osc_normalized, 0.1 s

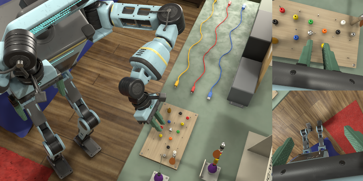R 439 -164 407, 0 0 -100, 0 -100 0, 110. L 562 182 57, 53 22 -82, 40 -92 1, 23. Base. Camera 982 -297 1142, -45 38 -81, 66 75 -1

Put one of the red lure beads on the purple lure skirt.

[0.000, 0.000, 0.000, 0.000, 0.000, 0.000, -1.00, -0.004, 0.031, -0.030, 0.000, 0.000, 0.000, 0.59, 0.000, 0.000, 0.000]
